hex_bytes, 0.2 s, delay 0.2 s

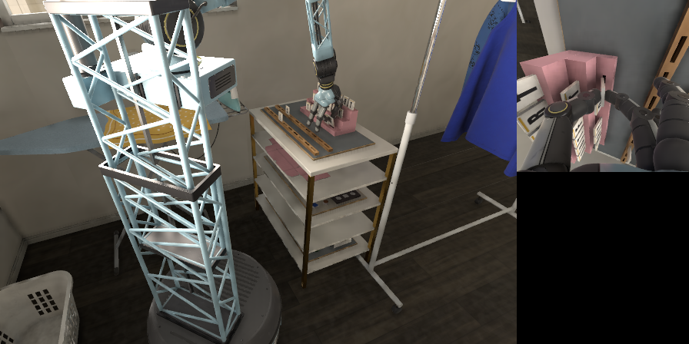R 323 616 1343, 22 94 24, -88 30 -36, 1, tips 0 -13 175, 30 95 176, 0 11 178, -30 106 171. Base. Camera 709, -2 57 82, 100 4 0

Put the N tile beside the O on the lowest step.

8348098187A880A816FFF800800800800800800800800800800800800800800800
